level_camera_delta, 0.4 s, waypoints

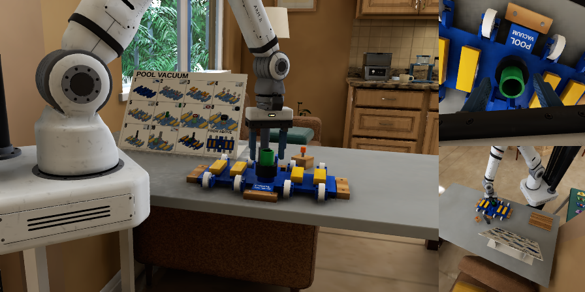R 127 262 964, 0 100 0, -99 0 -16, 64. Base. Camera 1169, 1 24 97, 100 -2 0

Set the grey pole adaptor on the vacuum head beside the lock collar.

R503456530500468500487 B500500500
